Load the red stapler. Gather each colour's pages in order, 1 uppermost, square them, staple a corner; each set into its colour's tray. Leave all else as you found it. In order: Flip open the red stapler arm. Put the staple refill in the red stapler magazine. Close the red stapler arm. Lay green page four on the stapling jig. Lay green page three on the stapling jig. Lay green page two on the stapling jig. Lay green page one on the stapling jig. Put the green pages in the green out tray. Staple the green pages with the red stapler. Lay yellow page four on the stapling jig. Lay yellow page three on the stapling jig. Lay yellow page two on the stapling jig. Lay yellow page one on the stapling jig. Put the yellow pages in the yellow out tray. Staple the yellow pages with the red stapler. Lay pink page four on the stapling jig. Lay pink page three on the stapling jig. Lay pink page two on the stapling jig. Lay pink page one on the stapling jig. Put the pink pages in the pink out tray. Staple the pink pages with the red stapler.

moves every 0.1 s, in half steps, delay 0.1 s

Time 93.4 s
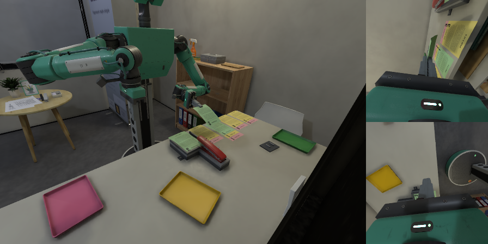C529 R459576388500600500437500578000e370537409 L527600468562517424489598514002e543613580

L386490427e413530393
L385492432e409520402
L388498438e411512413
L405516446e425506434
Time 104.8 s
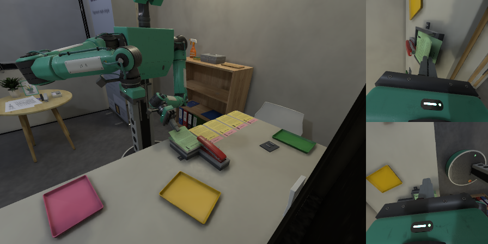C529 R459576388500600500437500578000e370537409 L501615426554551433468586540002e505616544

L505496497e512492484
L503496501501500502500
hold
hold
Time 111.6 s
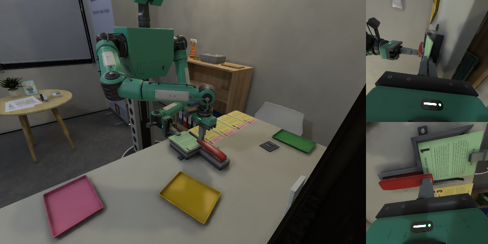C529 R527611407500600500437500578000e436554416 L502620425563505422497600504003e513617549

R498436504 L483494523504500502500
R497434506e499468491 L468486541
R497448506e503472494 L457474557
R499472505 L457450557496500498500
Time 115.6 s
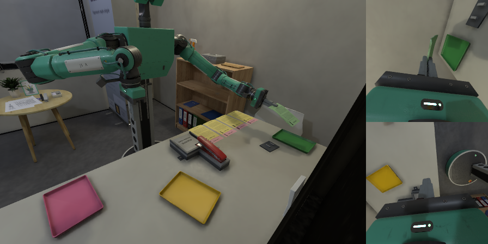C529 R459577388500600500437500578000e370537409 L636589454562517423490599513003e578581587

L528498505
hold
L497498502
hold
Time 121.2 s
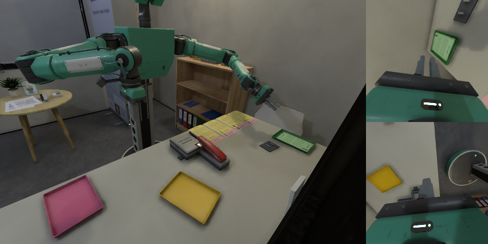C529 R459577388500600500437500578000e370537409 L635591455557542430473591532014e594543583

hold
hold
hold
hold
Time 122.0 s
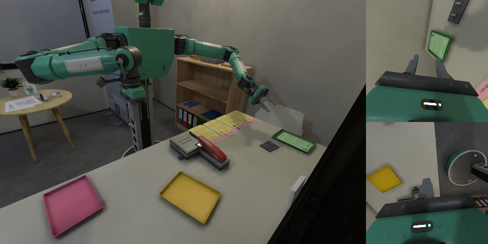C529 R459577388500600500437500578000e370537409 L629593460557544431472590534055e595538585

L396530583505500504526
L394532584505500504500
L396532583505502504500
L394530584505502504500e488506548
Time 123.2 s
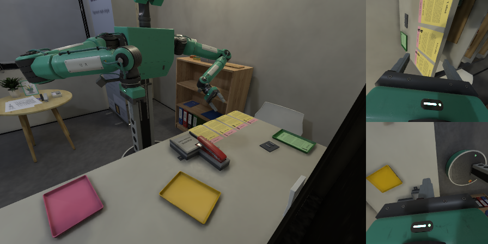C529 R459576388500600500437500578000e370537409 L570614505553554435466584542090e589546612

L503532482
L504532484
L503532485
L503532482
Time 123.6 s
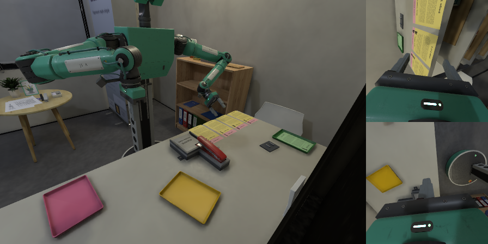C529 R459577388500600500437500578000e370537409 L571621501553554435466584542090e589551607

L503532482
L504530486
L503522489
L500514493
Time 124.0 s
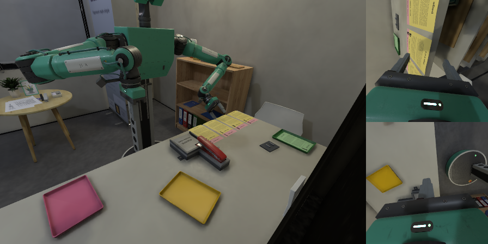C529 R459577388500600500437500578000e370537409 L572628498553554435466584542090e589555603

L501506497
hold
hold
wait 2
L500518500e502504487
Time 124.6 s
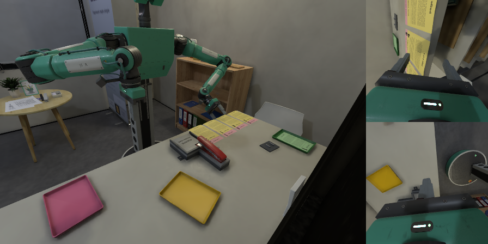C529 R459577388500600500437500578000e370537409 L572630497553554435466584542090e589556601

L503536498
L502536496
L499528503
L482514522
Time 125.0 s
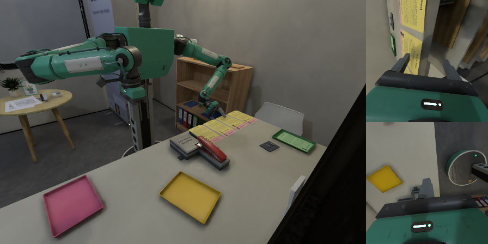C529 R459577388500600500437500578000e370537409 L573636496553554435466584542090e588559599

L471506538501500502500
L476504530
L490502515
L499488505
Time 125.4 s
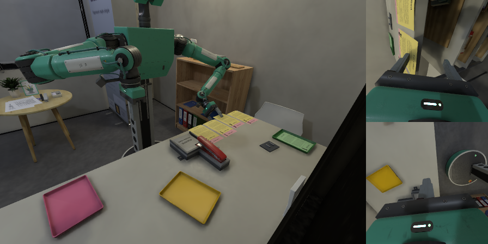C529 R459576388500600500437500578000e370537409 L569637501553554434466584542091e587560601

L499472503499500498500
L502462499485500486500e499498503
L503462498470500476460e493516500
L504468495463500473460e489528497
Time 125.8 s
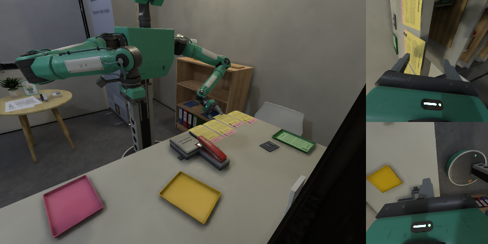C529 R459577388500600500437500578000e370537409 L569632501555548432470587538090e587559603

L506474494466500473460
L504482495477500481460
L500492500490500490460
L498496501495500496473
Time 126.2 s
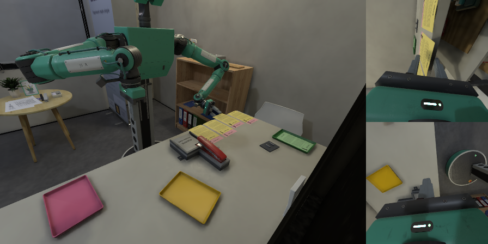C529 R459576388500600500437500578000e370537409 L570627499561521424487598516027e585565602

L498496501496500498500
hold
hold
L499498503
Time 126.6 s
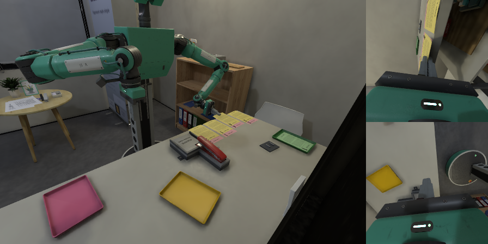C529 R459577388500600500437500578000e370537409 L570626499562517423489598514002e585565602

hold
hold
L501498502
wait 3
L498482504
L497462502
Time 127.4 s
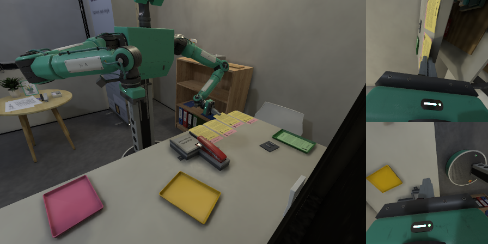C529 R459577388500600500437500578000e370537409 L570626499562518423489598514002e585565602

L489436497
L480416489e511474498
L455422470e508496465
L428444447e501530430
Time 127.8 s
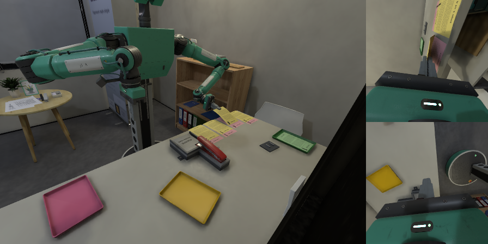C529 R459576388500600500437500578000e370537409 L568613498562518424489598514002e587560604

L406462429e491556392
L396476419e476568371
L390480418e461570363
L389480419e449564363
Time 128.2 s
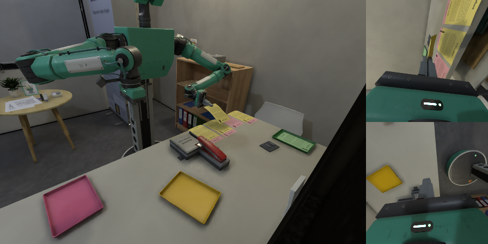C529 R459577388500600500437500578000e370537409 L546604481562518423489598514002e582575575

L391482419e438556367
L390482420e428548371
L388484421e419542378
L383488424e402552397
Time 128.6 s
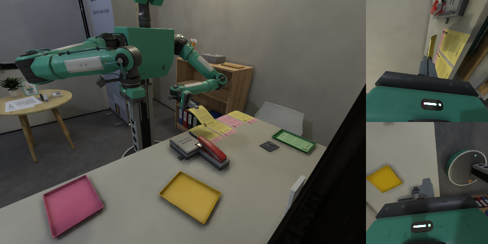C529 R459577388500600500437500578000e370537409 L524600465562518424489598514002e571584553

L383490433e381576437
L387492440e365586467
L414494455e395554475
L441496469e429530481
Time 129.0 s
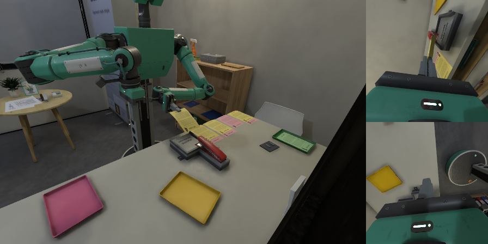C529 R459577388500600500437500578000e370537409 L499598449562518424489598514002e544599537

L471498486e464516493
hold
hold
hold
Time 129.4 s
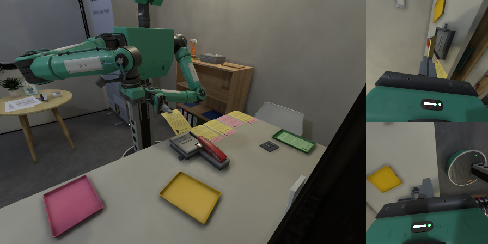C529 R459577388500600500437500578000e370537409 L490598445562518424489598514002e535603535

hold
hold
L496514498
L491532492
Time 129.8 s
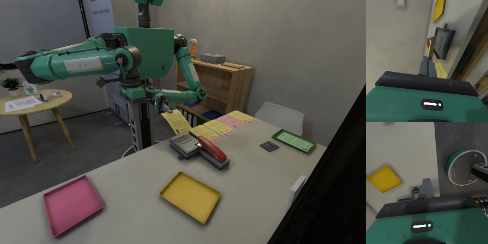C529 R459577388500600500437500578000e370537409 L490598445562518423489598514002e534604535

L489550485501500502500
L497560479502500503500
L515552470509500508500e495500496
L531536461517500513500
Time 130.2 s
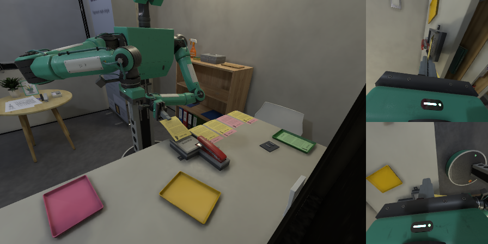C529 R459577388500600500437500578000e370537409 L489608441562519424488598514002e531606536

L539518455522500518500
L542508453524500521500
L540502456524500521500
L533500465523500519500
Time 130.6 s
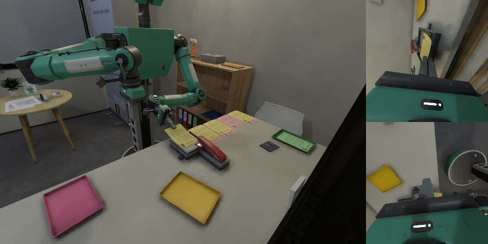C529 R459577388500600500437500578000e370537409 L498614430558541429474591531002e533603532

L523498475518502515500
L513496486510502510500
L504496495505500504500
hold
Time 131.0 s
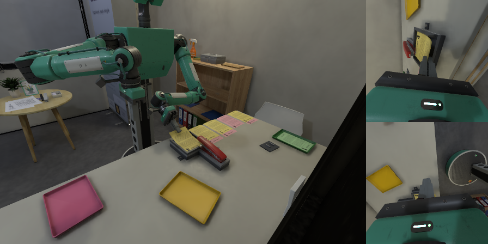C529 R459577388500600500437500578000e370537409 L502615425553554434466584542002e533601530

hold
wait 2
L502498503
L504500502
hold
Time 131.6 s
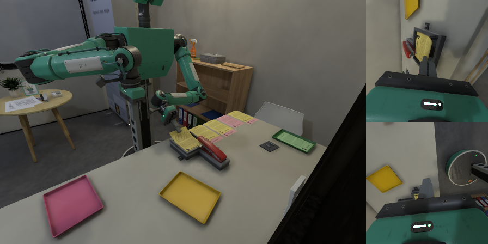C529 R459577388500600500437500578000e370537409 L502614424553554435466584542002e533601530

hold
hold
L499498503500500500512
Le504494495
hold
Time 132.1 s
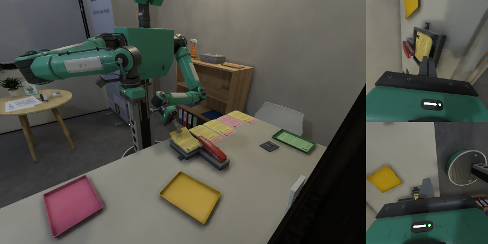C529 R459577388500600500437500578000e370537409 L502615424553554435466584542014e533600530

hold
L498498508
L492496514
L481496532
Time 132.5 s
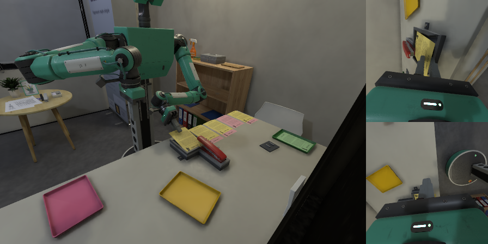C529 R459577388500600500437500578000e370537409 L502615425553554435466584542014e534600530

L468496553
L476500571500500500540
L502506584500500500540
L536516590500500500540e547514570
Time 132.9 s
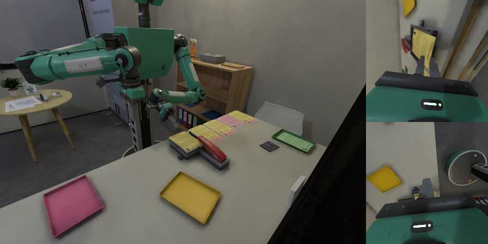C529 R459577388500600500437500578000e370537409 L497614435553554435466584542019e533604535

L565524592500500500540e566506587
L575526582500500500533e568498590
L570526566e558492580
L554524543e540490558
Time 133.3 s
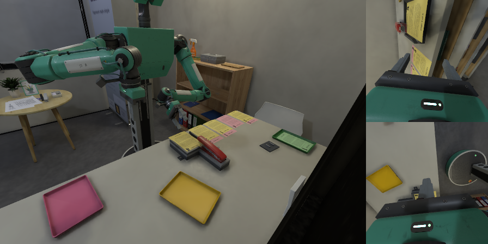C529 R459577388500600500437500578000e370537409 L509619454552555435466584542090e546606553

L541522520
L534520503
L531518498
L529518497
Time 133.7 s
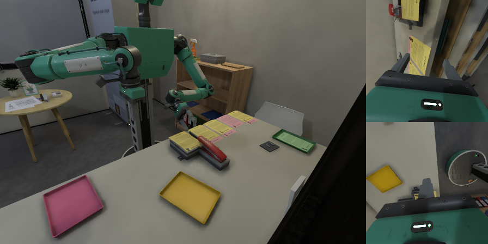C529 R459577388500600500437500578000e370537409 L520625459553555435466584542090e554603564

L527518498
L522516499
L516510500
L510504501
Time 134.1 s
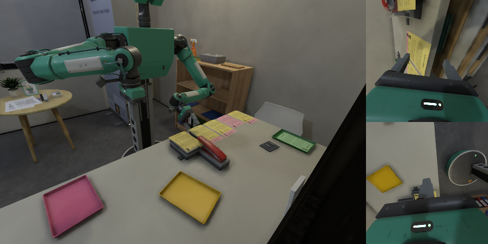C529 R459577388500600500437500578000e370537409 L525629458553555435466584542090e556603565

hold
hold
hold
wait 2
L499518503
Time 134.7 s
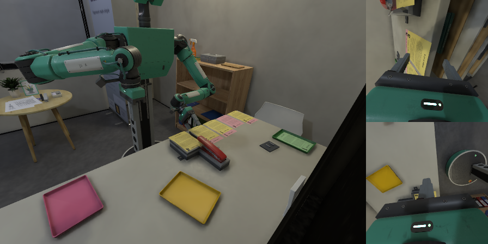C529 R459577388500600500437500578000e370537409 L526630458553555435466584543090e556602566

L500538504
L500538504
L499526505
L485514522e498504508
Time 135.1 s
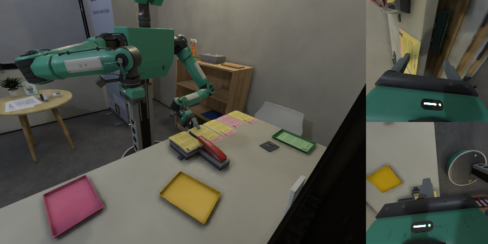C529 R459577388500600500437500578000e370537409 L526636458553554435466584542090e555604567

L471506538e496506514
L479506531
L492502514
L499488505
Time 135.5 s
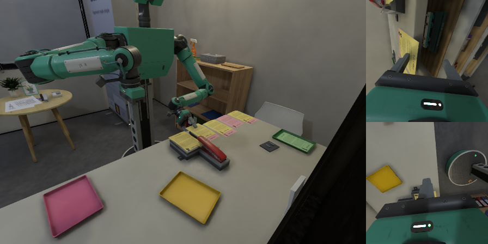C529 R459576388500600500437500578000e370537409 L522637463553553434466585542091e554605570

L499472503500500500500
L504462500484500488500
L506462499469500474460
L505468497464500470460
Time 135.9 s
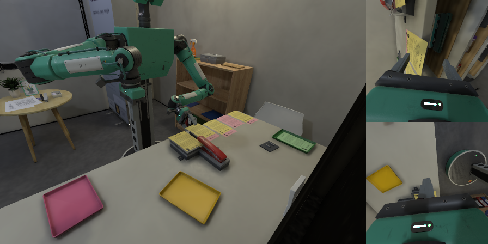C529 R459577388500600500437500578000e370537409 L522631463556545430472589535088e554605570

L506474494465500472460e498500497
L502484496478500482460
L502492499491500492460
L501494502495500496475
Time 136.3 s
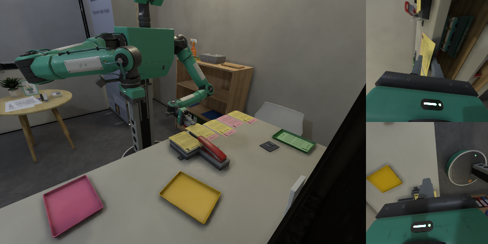C529 R459577388500600500437500578000e370537409 L523627462561520424487598516014e554605570

L500494504496500498500
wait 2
L501498502
hold
L501496502
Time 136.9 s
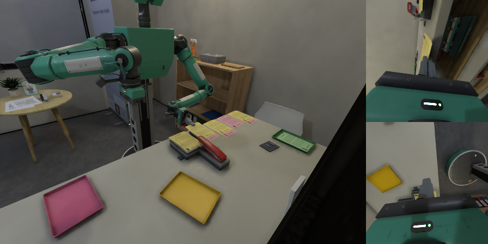C529 R459577388500600500437500578000e370537409 L523626462562518423489598514002e553605571

L499484503
L498466504
L494438506
L487414505e511490482
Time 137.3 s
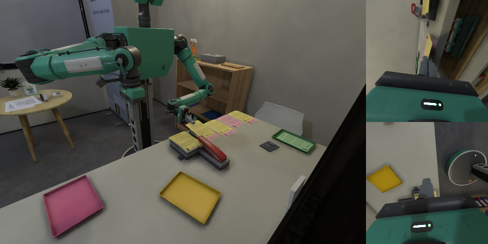C529 R459577388500600500437500578000e370537409 L523621462562518423489598514002e554605570

L474408499e501492465
L458418487e483502450
L433440467e454514427
L409464451e428522410
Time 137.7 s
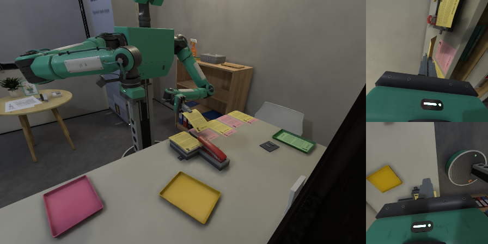C529 R459577388500600500437500578000e370537409 L513601458562518423489598514002e550605559

L397482441e415518408
L399494440e412512415
L421516451e427508441
L447538464e447508468
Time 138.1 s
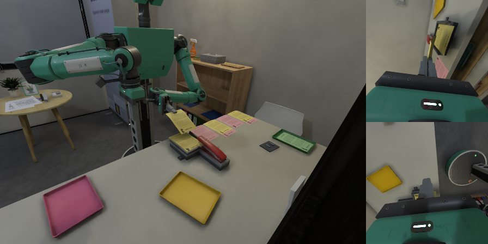C529 R459577388500600500437500578000e370537409 L492601445562517424489598514002e532608542

L477552472502500503500e468506488
L503556477506500506500e487504498
L521544469510502510500
R499498503 L534528459518500515500
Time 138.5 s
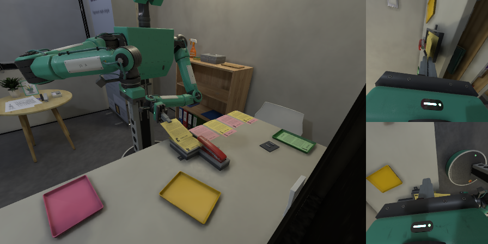C529 R459577388500600500437500578000e370537409 L490611440562522424486598517002e527609540

L540512456522500518500
L540506456523500519500
L534500462523500519500
L529498470522500518500
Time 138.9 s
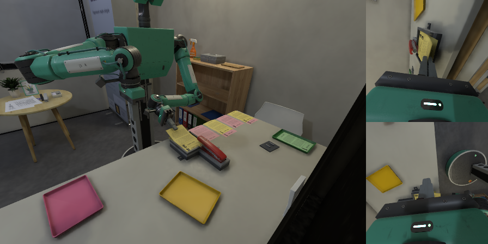C529 R459577388500600500437500578000e370537409 L498615429558542430474591532002e528607537

L520498479515500514500e506484478
L512496489509502508500
L507496496505500504500
hold
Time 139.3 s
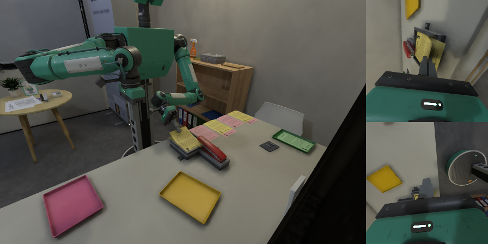C529 R459577388500600500437500578000e370537409 L502614424553554435466584542002e529604533

L500498504500500500500
hold
hold
L499498503500500500512
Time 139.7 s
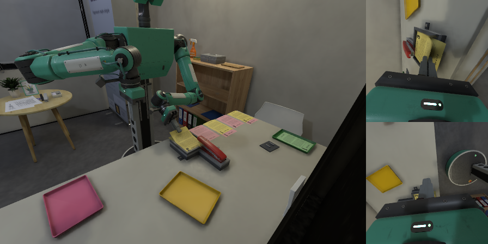C529 R459577388500600500437500578000e370537409 L502614425553554435466584542002e529604532

hold
hold
hold
L499498505
L490498515
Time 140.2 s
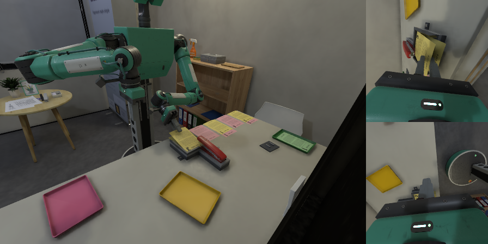C529 R459577388500600500437500578000e370537409 L502614425553554435466584542014e529604532

L481498532
L473496557
L482496577500500500540
L517498590500500500540
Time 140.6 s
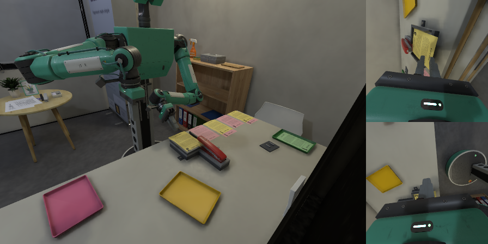C529 R459577388500600500437500578000e370537409 L498614434553555435466584542014e528607536

L558502596500500500540
L586506594500500500540e580498595
L599508593500498500531e588488604
L605508594e585478612
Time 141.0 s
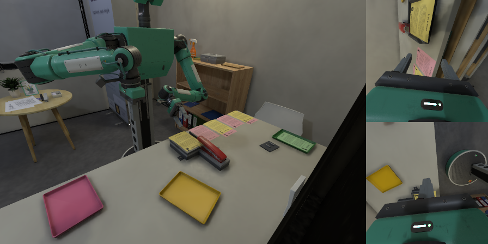C529 R459576388500600500437500578000e370537409 L511615454552555435466584543089e540609553

L603506595e580470620
L602506593e576458625
L604508592e573446627
L604508592e566432626
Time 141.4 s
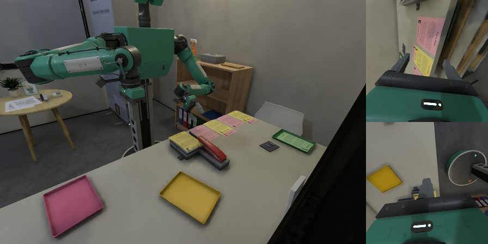C529 R459577388500600500437500578000e370537409 L534617474553555435465584542090e558603580

L602506593
L598506591
L602508593
L602508593
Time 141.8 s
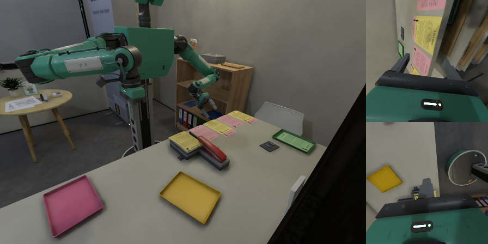C529 R459577388500600500437500578000e370537409 L557619494553555435465584542090e571585608

L600508590
L596510583e516392576
L586510568e511408556
L565514541
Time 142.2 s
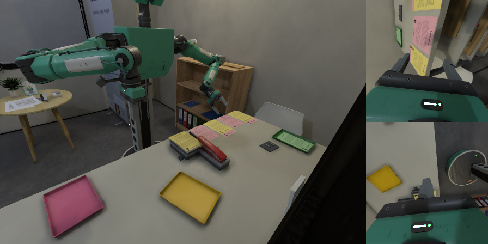C529 R459576388500600500437500578000e370537409 L580621513553555435465584542090e576561630

L545518518
L534520503
L530520496
L529520495
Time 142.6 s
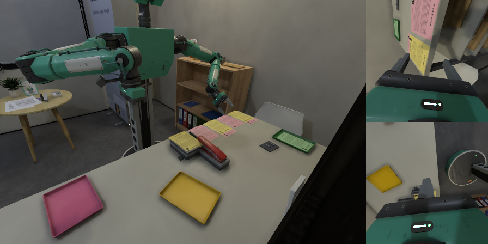C529 R459577388500600500437500578000e370537409 L590626516553555435465584542090e577554634

L525518495500502500500
L520514498
L512508500
hold
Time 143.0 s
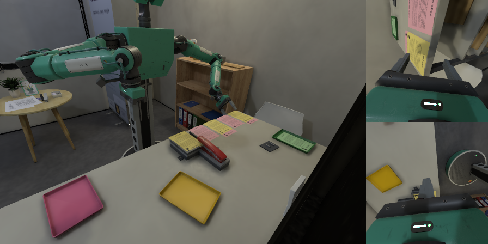C529 R459576388500600500437500578000e370537409 L595630515552555435465584542090e577556633

hold
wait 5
L497498499
hold
hold
